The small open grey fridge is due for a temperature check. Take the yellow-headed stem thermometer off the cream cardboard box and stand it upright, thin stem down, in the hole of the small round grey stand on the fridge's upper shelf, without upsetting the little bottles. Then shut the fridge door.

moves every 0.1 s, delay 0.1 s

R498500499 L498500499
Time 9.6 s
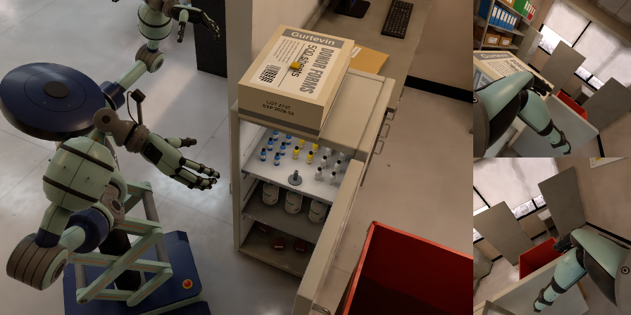C547 R480668408572557540546504411096t515488623i521606624m504606625r487607622e395686351 L468670539524538411403502474096t515512623i521394624m504394625r487393622e409728597

Rm500498500
Ri498500500m500481499r500489501
Ri496500500m500456485r500458494
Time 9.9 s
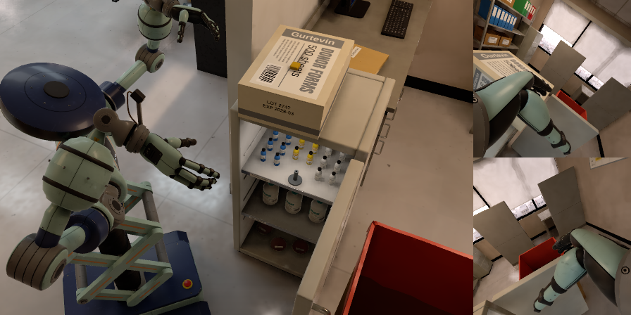C547 R480668407572557540546504411096t515488623i521606624m504604625r487606622e395687351 L468670539524538411403502475096t515512623i521394624m504394625r487393622e409728597

Ri495500500m502446462r502437467 L499499500
Rm502461457r503451448
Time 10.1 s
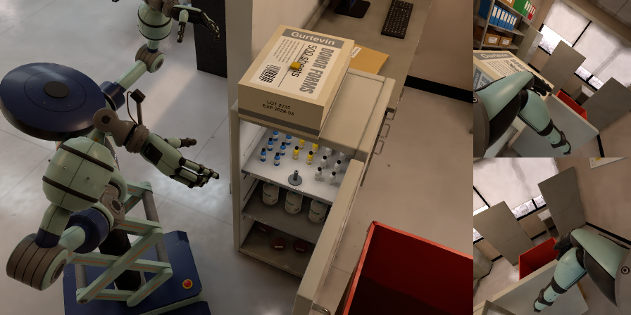C547 R480668407572557540546504411085t515488623i518605624m504570616r487575619e395687351 L468670539524538411403502474096t515512623i521394624m504394625r487393622e409728597

Ri498500500m502484471r502480459
Rr501497481 L498499499
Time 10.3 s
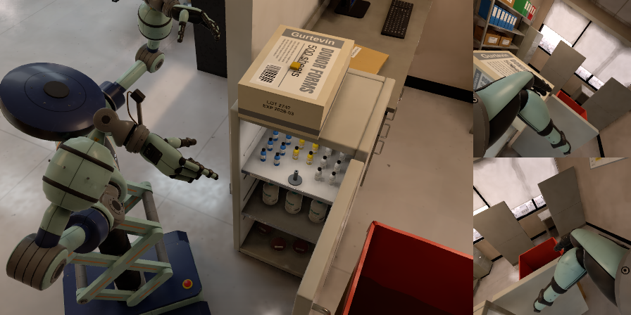C547 R480668407572557540546504411072t515488623i516604624m506545584r490540580e395687351 L468670539524538411403502474096t515512623i521394624m504394625r487393622e409728597

Rm500499494r500499493
Rm500500495r500500495
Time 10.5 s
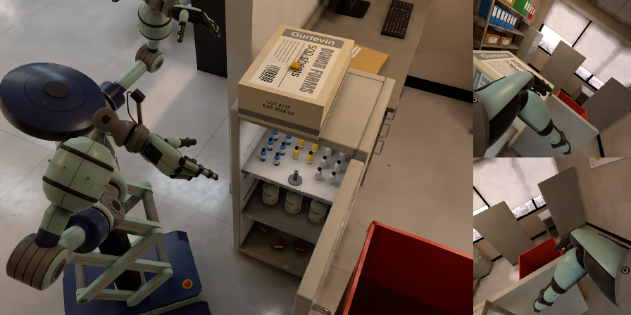C547 R480668407572557540546504411072t515488623i515605624m506544579r490540571e395687351 L468670539524538411403502474096t515512623i521394624m504394625r487393622e409728597

R499497500 L498496499
R499490500e508484505 L498490499e504494498
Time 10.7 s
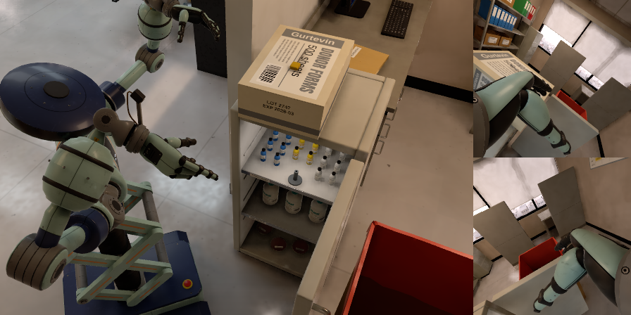C547 R480668407572557540546504411072t515488623i515606624m506544575r490540567e395686351 L468669539524538411403502474096t515512623i521394624m504394625r487393622e409728596

R498481499e508476505 L499482499e504486498
R498475499e507470505 L498475500e505480497
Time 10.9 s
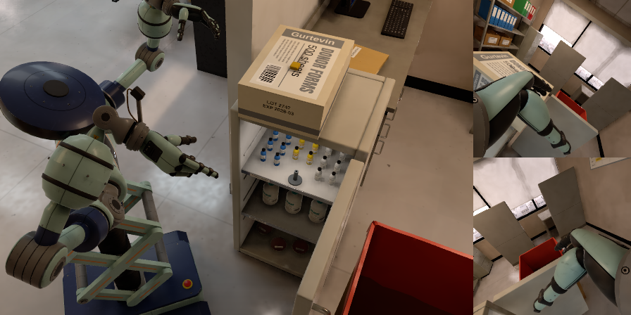C547 R480665408572557540546504412072t515488623i515606624m506544574r490540567e395685352 L468667539524538411403502475096t515512623i521394624m504394625r487393622e409726596

R498473499e507470507 L498473500e505478496
R498476499e507472506 L498476499e504480497
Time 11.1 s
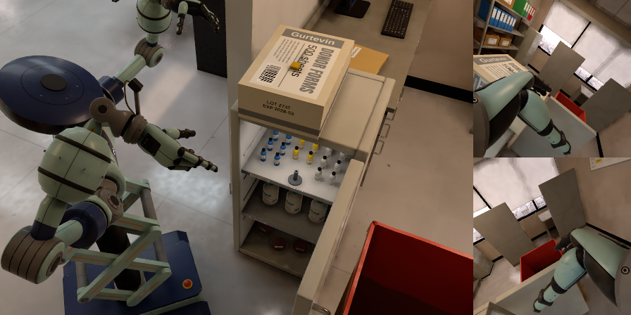C547 R480660408572557540546504411072t515488623i515606624m506544574r490540567e395680352 L468661539524538411403502474096t515512623i521394624m504394625r487393622e409721596

R499480500e508474505 L498479499e504483498
R499481500e508474504 L499480499e504484498
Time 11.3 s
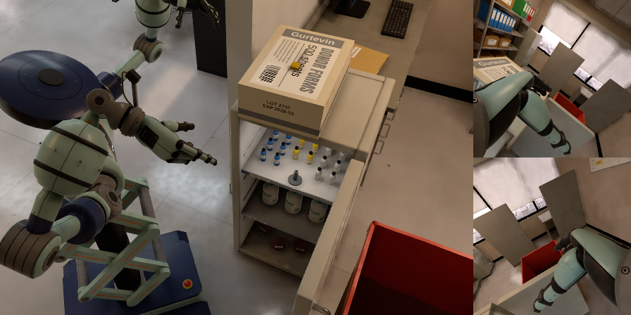C547 R480655407572557540546504411072t515488623i515606624m506544574r490540567e395675352 L468656539524538411403502475096t515512623i521394624m504394625r487393622e409716596

R499483499e508475503 L498483499e504487499
R498491499e508482502 L498491499e503494500
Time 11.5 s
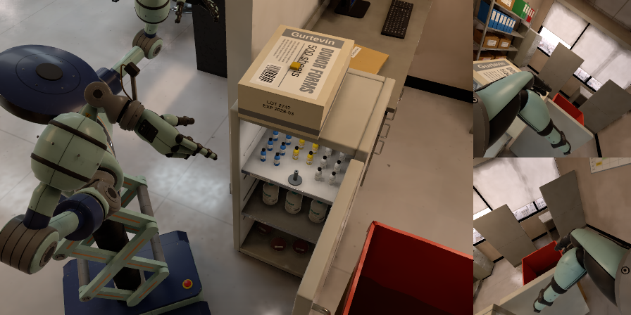C547 R480651408572557540546504411072t515488623i515606624m506544574r490540567e395671352 L468652539524538411403502475096t515512623i521394624m504394625r487393622e409712596

hold
hold
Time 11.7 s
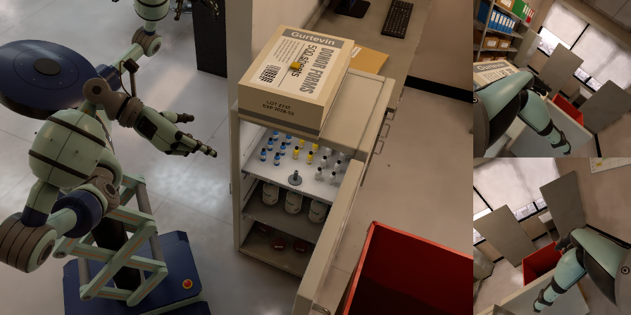C547 R480650408572557540546504411072t515488623i515606624m506544574r490540567e395668351 L468651539524538411403502474096t515512623i521394624m504394625r487393622e409709597

hold
hold
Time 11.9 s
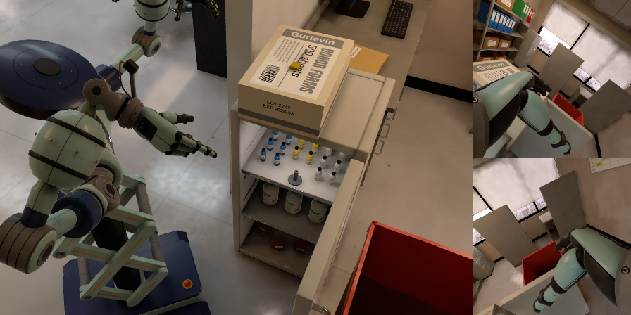C547 R480650408572557540546504411072t515488623i515606624m506544574r490540567e395668351 L468651539524538411403502474096t515512623i521394624m504394625r487393622e409709597

R498498499
hold
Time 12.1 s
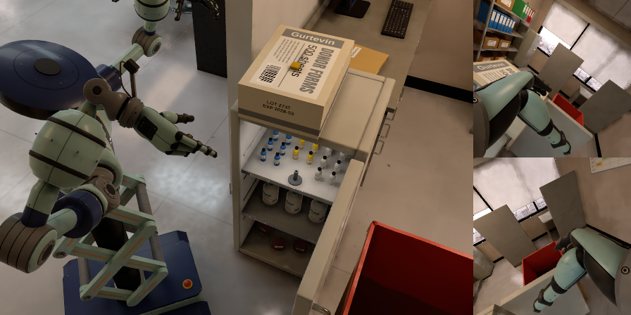C547 R480650408572557540546504411072t515488623i515606624m506544574r490540567e395668351 L468651539524538411403502475096t515512623i521394624m504394625r487393622e409709597

R497498498500499499500
R497498496499498499500
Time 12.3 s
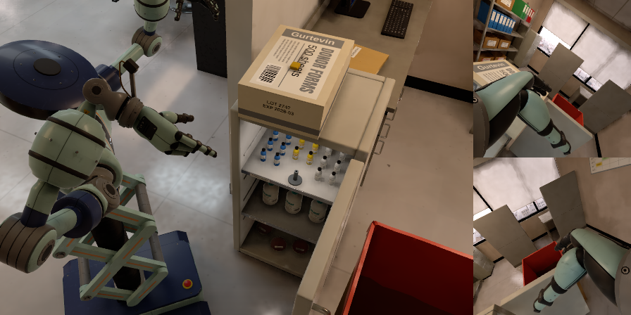C547 R480650407572557540546504412072t515488623i515606624m506544574r490540567e395668351 L468651539524538411403502475096t515512623i521394624m504394625r487393622e409709597

R496497494498497499500
R494496492498496498500
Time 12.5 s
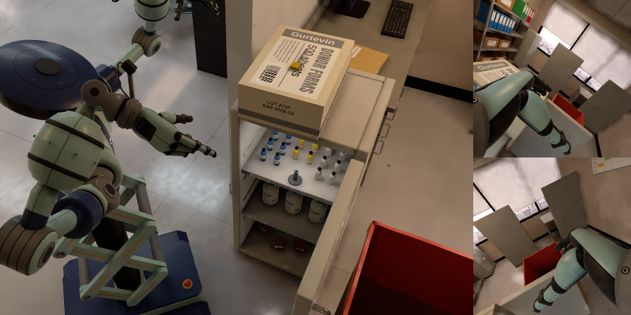C547 R480649406571557541549502413072t515488623i515606624m506544574r490540567e395670350 L468651539524538411403502474096t515512623i521394624m504394625r487393622e409709597

R493495490498495498500e503504496
R492494488497493497500e502506495
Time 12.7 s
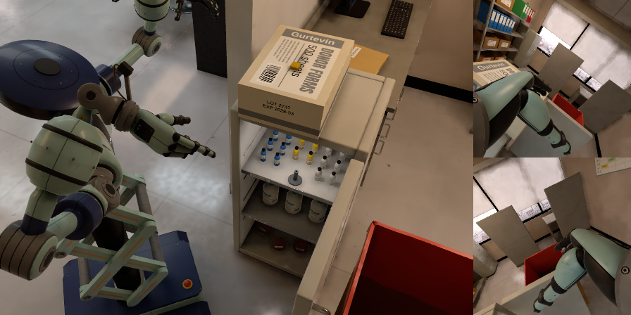C547 R479648405571556542551500414072t515488623i515606624m506544574r490540567e395671349 L468651539524538411403502475096t515512623i521394624m504394625r487393622e409709597

R491493487496492496500e504509493
R490494486494492495500e506512492
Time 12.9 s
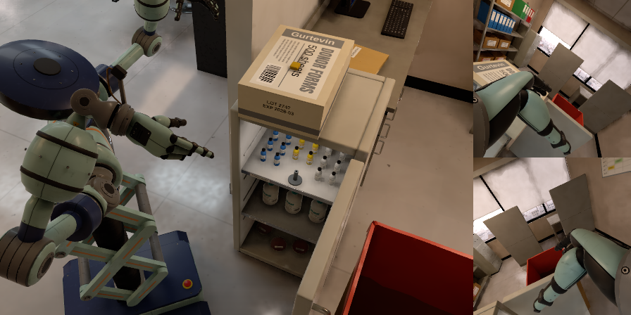C547 R477647403570556545556497417072t515488623i515606624m506544574r490540567e394674347 L468651539524538411403502475096t515512623i521394624m504394625r487393622e409709597

R490494485494491495500e506514491
R489494484493490494500e507517490
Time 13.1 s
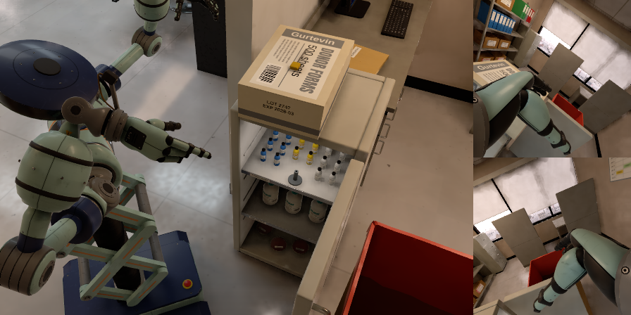C547 R475646400569555547560491421072t515488623i515606624m506544574r490540567e394678344 L468651539524538411403502474096t515512623i521394624m504394625r487393622e409709597

R489493484492489492500e508519489
R488493484491489491500e509521489
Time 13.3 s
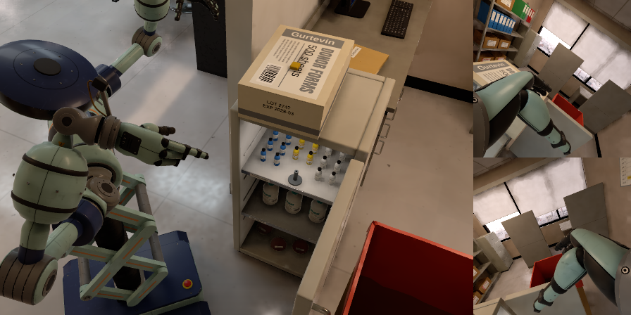C547 R473645397568554549566484426072t515488623i515606624m506544574r490540567e394683341 L468651539524538411403502474096t515512623i521394624m504394625r487393622e409709597

R488493484489488490500e512522490
R488494484488488489500e514524490
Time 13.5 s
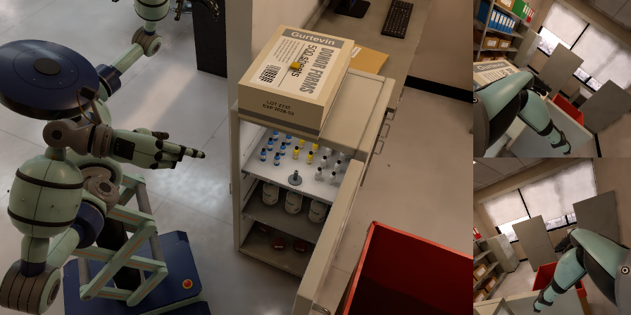C547 R471643393567553551570474434072t515488623i515606624m506544574r490540567e395688339 L468651539524538411403502475096t515512623i521394624m504394625r487393622e409709597

R488493485487488488500e516524491
R488493486486488486500e519524492
